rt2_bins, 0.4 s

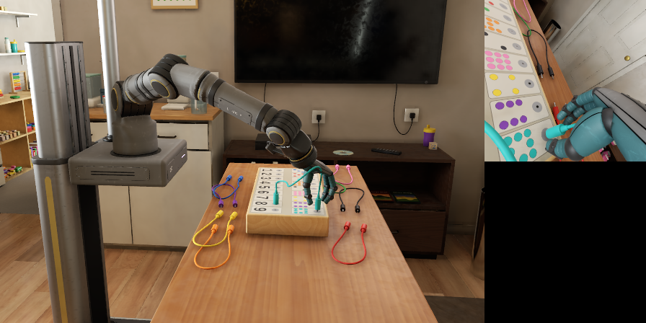R 589 -227 88, 0 0 -100, 87 50 0, 29, tips 13 19 105, 20 60 105, 5 60 106. Base. Camera 509 -1278 465, -10 96 -26, 100 10 0

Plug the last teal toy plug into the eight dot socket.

0 128 128 128 128 128 128 201 128 133 128 128 125 129 128 123 128 128 128 128
